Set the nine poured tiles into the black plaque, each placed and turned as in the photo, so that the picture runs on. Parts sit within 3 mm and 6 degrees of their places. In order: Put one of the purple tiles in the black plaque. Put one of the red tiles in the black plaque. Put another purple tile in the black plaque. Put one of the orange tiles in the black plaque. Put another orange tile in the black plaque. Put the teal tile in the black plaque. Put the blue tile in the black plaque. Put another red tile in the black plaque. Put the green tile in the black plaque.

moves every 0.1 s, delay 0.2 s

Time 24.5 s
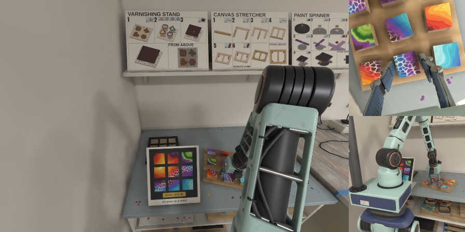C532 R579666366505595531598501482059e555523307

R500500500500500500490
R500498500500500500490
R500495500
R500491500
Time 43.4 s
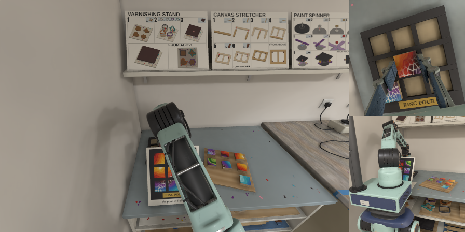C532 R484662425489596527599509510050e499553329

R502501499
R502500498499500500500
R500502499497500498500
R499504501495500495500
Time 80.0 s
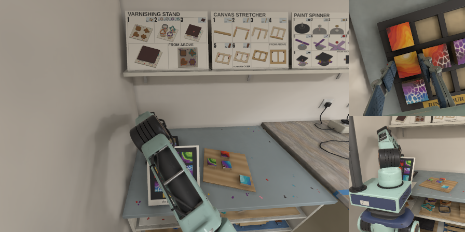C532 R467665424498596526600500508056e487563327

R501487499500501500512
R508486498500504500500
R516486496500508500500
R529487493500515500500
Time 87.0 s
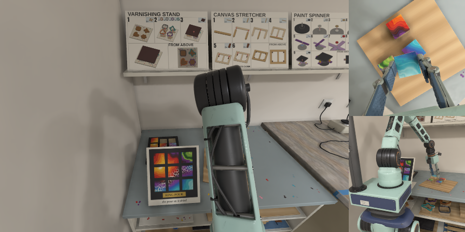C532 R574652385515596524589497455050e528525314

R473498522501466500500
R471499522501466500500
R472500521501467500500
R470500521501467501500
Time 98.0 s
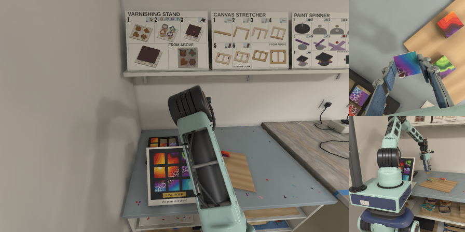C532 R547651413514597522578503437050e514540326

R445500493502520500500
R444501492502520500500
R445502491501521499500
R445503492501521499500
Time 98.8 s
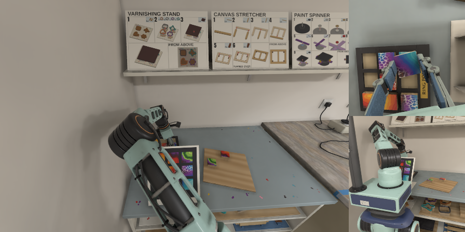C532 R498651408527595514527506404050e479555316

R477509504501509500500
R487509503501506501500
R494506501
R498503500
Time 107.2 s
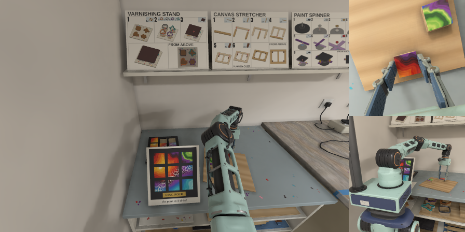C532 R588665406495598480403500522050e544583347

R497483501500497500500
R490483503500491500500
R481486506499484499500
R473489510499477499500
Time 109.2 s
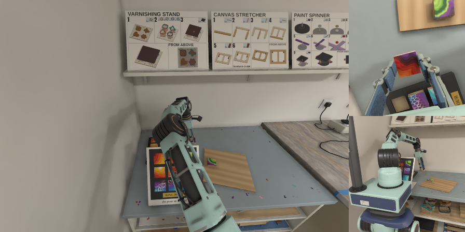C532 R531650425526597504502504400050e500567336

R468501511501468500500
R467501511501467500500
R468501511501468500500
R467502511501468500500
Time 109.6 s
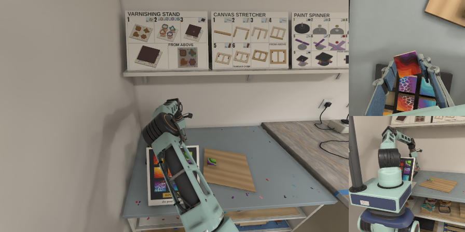C532 R517650429521596517549504413050e494564332

R467503511501468501500
R468503511501468501500
R469504511501469501500
R471505511501471501500
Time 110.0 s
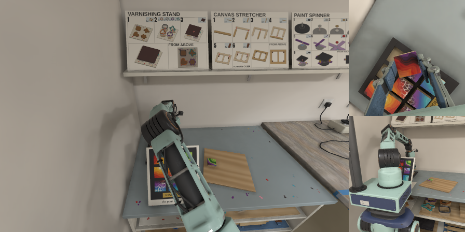C532 R502651434511596526584505447050e495561331

R474506510501474501500
R477506509501477501500
R483507506501483501500
R488508504501488501500
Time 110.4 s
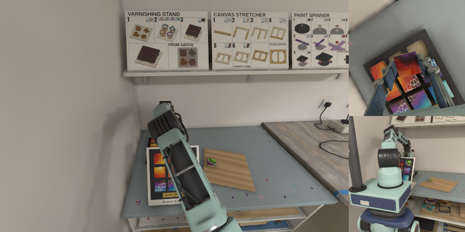C532 R489653439498596530599506488050e499563334

R493506503500493501500
R497504501
R499503500500499500500
hold
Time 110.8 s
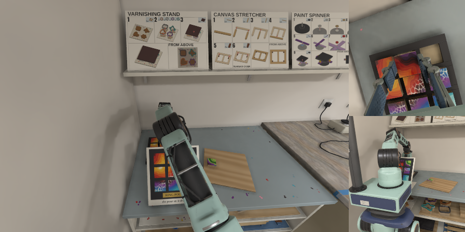C532 R484656441491595529599507508050e501566337

hold
R500501501
R500503502
R500507502
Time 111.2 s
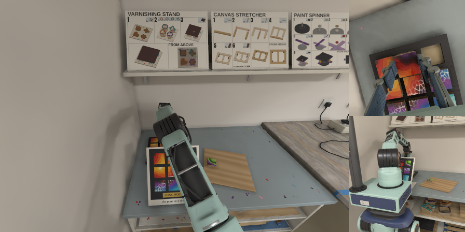C532 R483657441491595529599507509050e501567337

R500510502499500500500
R500511502
R500510501
R499506500
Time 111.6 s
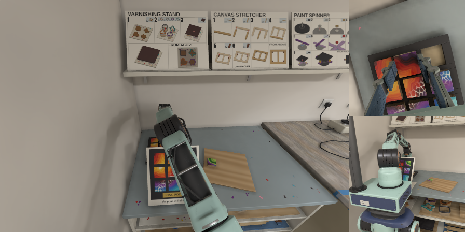C532 R483660442491595528599507509050e502570338

R500503499
R501501498
R502500498
R500502500498500497500
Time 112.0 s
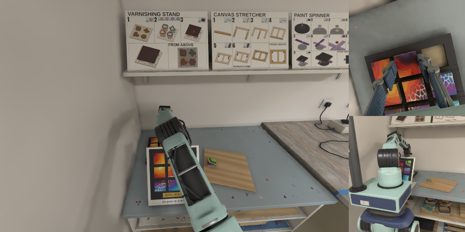C532 R483663442491596528599507509050e502572339

R499504501496500495500
R498506502495500494500
R499505501496500496500
R499503501498500498500
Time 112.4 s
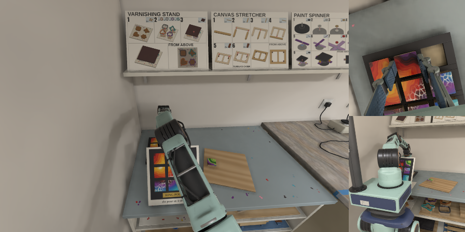C532 R483663442495597525600503508050e502576340

hold
hold
hold
R500501500500500500510
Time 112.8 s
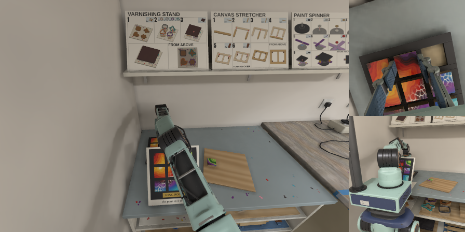C532 R483665442499598521600500508050e503585342

R500501500500500500505
hold
hold
hold
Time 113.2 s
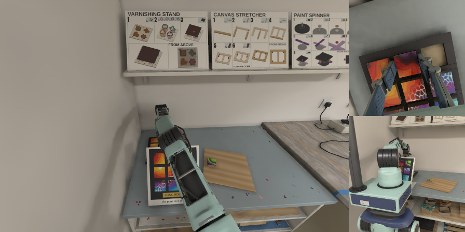C532 R483665442499598521600500508058e503584342

R500497500
R500493500
R500489501
R503486500500500500512
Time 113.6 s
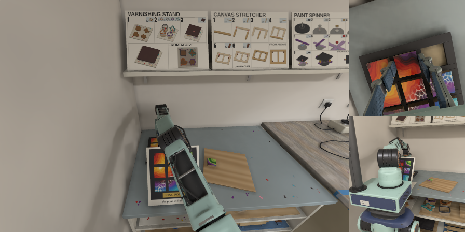C532 R483665442499598521600500508056e503584342

R510485497
R521485494501500500500
R535486492502501500500e497460488
R547487491502502500500e504460489
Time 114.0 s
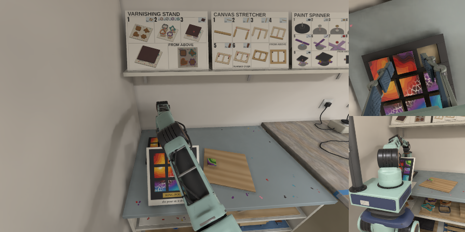C532 R485659441499598522600500508067e503579341

R554489491502502500500
R557491491501502500500
R558494490501503499500
R558495489502504499500
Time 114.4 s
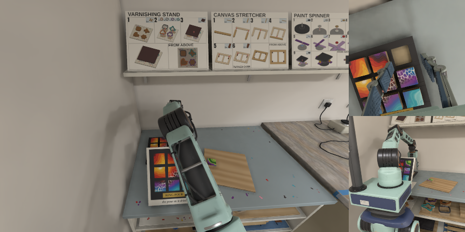C532 R507653438498597525600500506068e506561336

R557495486502504500500
R557496481502504500500
R554498476502505500500
R549499470502505499500e515477486
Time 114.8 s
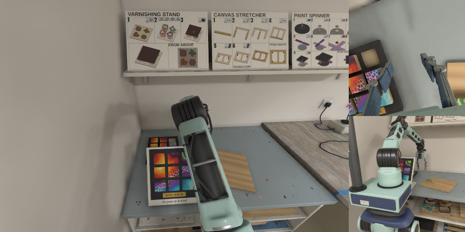C532 R532651432500596528600500501068e516550334

R545499462501506499500
R536500455501506499500
R529501449501506500500
R519502449501505500500
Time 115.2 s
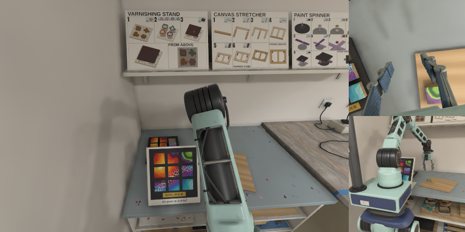C532 R553651418502595532600500493068e524539328

R513504451501505499500
R507505457500504499500
R504505469
R502506481499501500500
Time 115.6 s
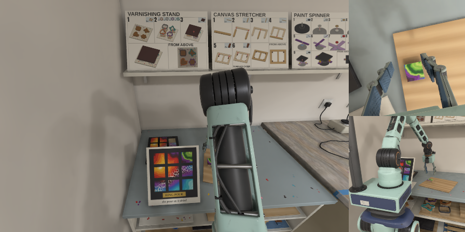C532 R560652398505594534599500486068e530527316

R501505491
R500503497
hold
R500500500
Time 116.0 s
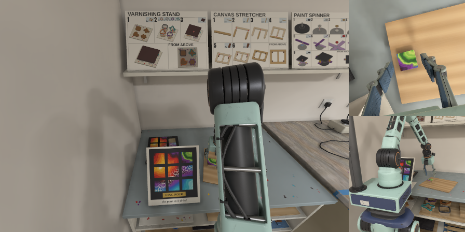C532 R562654389506594534599500484068e532523312

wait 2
R500504502
R500508504500501500500
R500515505
R500520506
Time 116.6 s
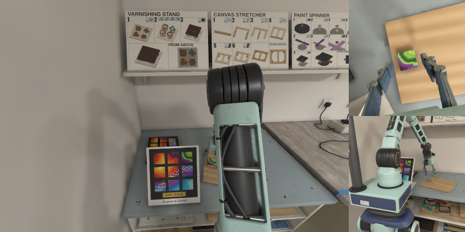C532 R562654389506594534599500484068e532524313

R501521504
R500516501500500500500
R500510499
R500505499
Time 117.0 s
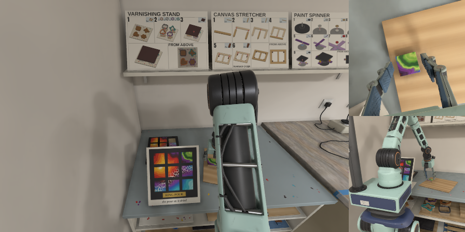C532 R562661391506594533599500483068e534528318

hold
R500500500
hold
hold
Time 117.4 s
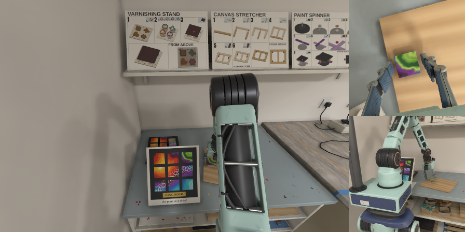C532 R562665391506594533598500483068e536529320

R500500500500500500460
R500500500500500500460
R500500500500500500460
R500500500500500500460
R500500500500500500460
R500500500500500500490
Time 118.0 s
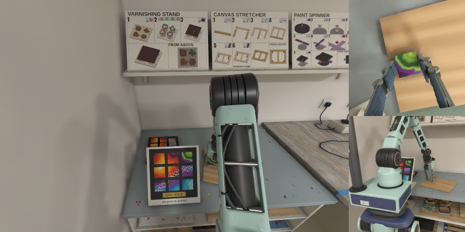C532 R562665391506594533598500483051e536529320

R500500500500500500490
R500500500500500500490
R500498500
R500496500
R500491500
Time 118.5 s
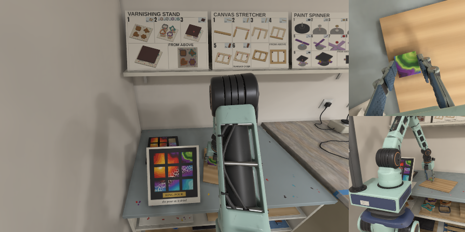C532 R562665391506594533598500483050e536529320

R500486500
R499483505e487496495
R499482514500499500500
R496484527500498501500
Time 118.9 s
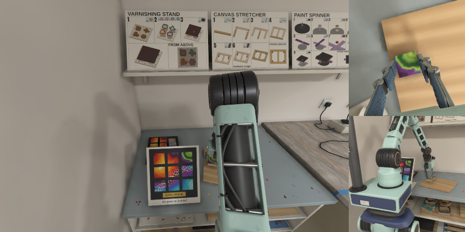C532 R562662391506594533599500483050e534528317

R492486540501497501500
R485488547502496501500
R475491548502496501500
R466492545503495501500
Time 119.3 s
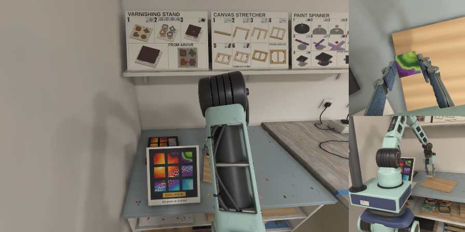C532 R560654402504594534599501486050e529530320

R458494539503495501500
R452495532503495501500
R448497526503495502500
R447499523503495502500e479513505
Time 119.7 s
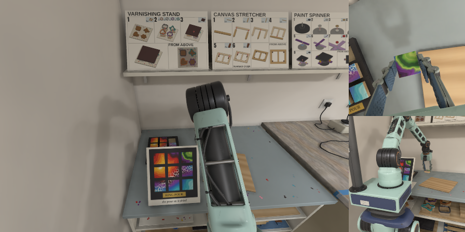C532 R546651421500593536600503493050e523537326

R447501521502495502500e478515505
R448503520502495502500e481516506
R451504520502495502500
R458506520502495502500
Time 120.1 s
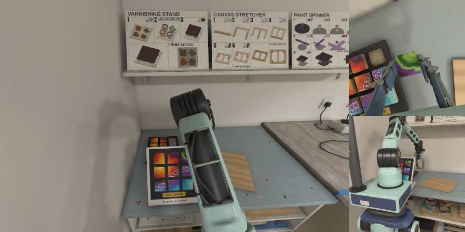C532 R523650431496592538600505500050e514543329

R466508519502496501500
R475510515502497501500
R484510510
R493508506501499501500
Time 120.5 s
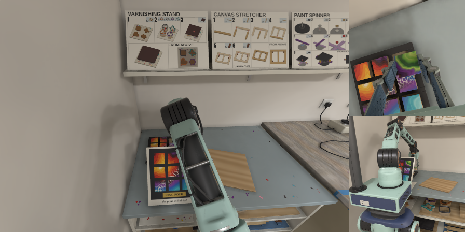C532 R504652440491591540600506507050e507552332

R498504502
R500502501
R500500500
hold
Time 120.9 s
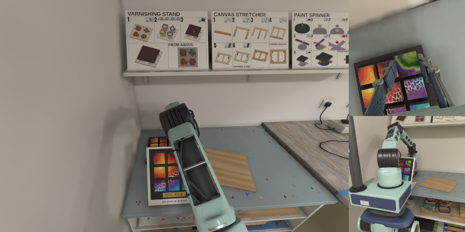C532 R500656443490591540599507509050e507557334

hold
R499502500
R499504500
R499508499
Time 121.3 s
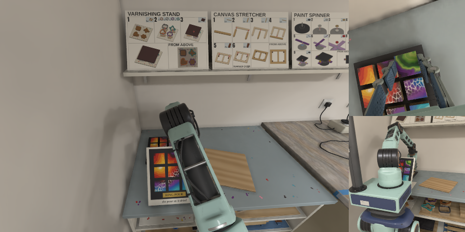C532 R500656443490591541599507509050e507557335

R500511499
R500512499
R500510500
R500506500
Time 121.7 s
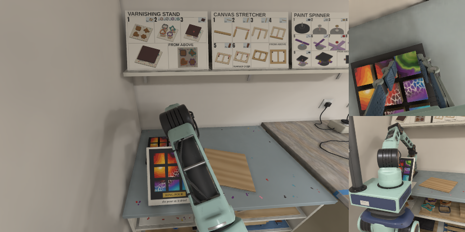C532 R500660443490591541599507509050e507558335

R500503500
R502501499
R502501497500500499500
R501502499498500497500
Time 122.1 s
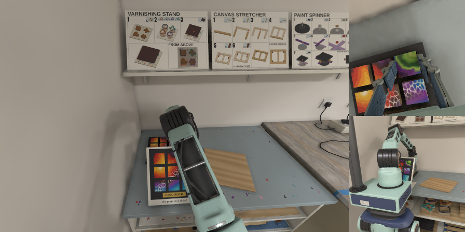C532 R499662443490591541599507509050e507559336

R499504501496500495500
R498506502496500495500
R498505501497500496500
R499502501498500497500
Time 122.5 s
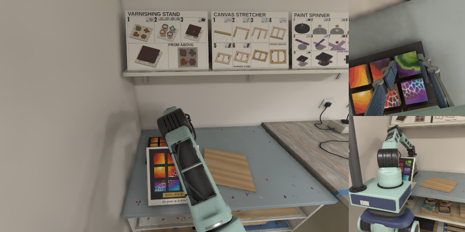C532 R500664442494593537600503509050e505562336

hold
hold
R500501500
R500501500500500500510
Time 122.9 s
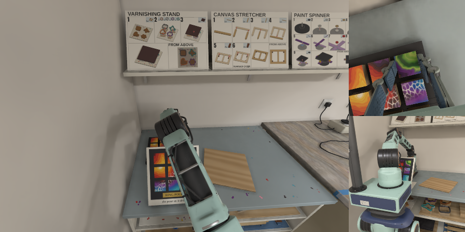C532 R499664443498594534600499509050e503566337

R500501500500500500505
hold
hold
hold
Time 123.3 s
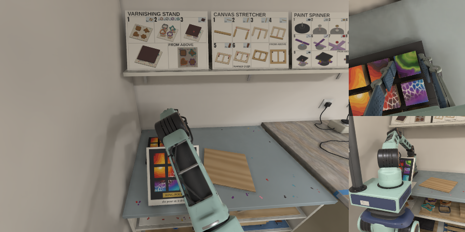C532 R499665443498594535600499508056e503566337

R500498500
R500495500
R500491500
R500488500500500500540
R499483498500500500540
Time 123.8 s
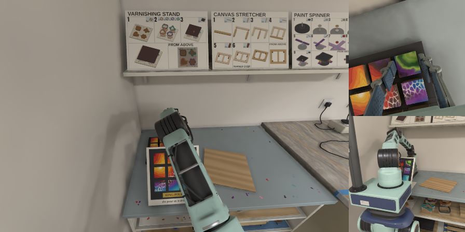C532 R499664443498594535600499508056e503566337

R498478494500500500540
R496470486500500500540
R494465477499500500540
R490461468499500500540e489461471
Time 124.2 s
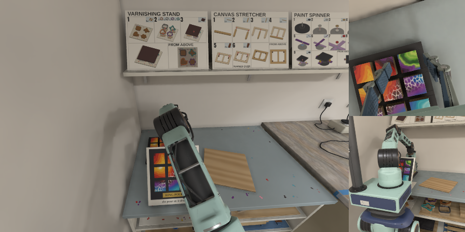C532 R499655441498594535600500508084e502561335

R488461462499499500533e489459465
R487462458e492459462
R488465457498500500500e495464462
R488468459
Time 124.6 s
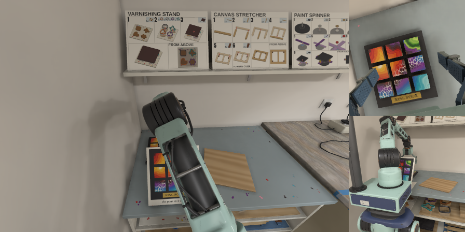C532 R494638426497594535600500509138e499544322

R489471464498499499500
R492477473498499499500
R495483482
R497490491
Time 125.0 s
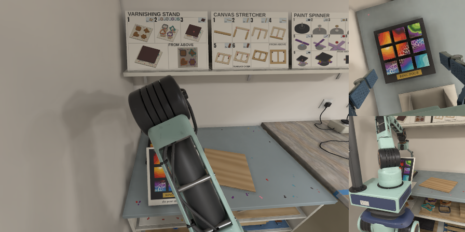C532 R490625410496594534599500510138e498529306

R499495497
R500498500499500500500
hold
hold
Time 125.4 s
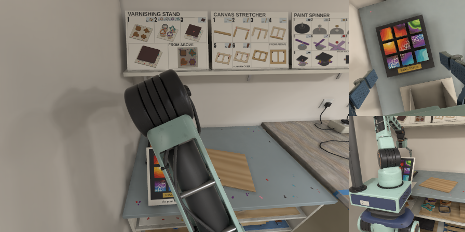C532 R489621406497594533600500510138e498525301

hold
hold
hold
hold
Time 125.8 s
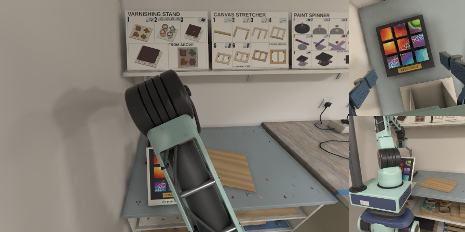C532 R489621406497595532600500510138e499525301

hold
hold
hold
hold
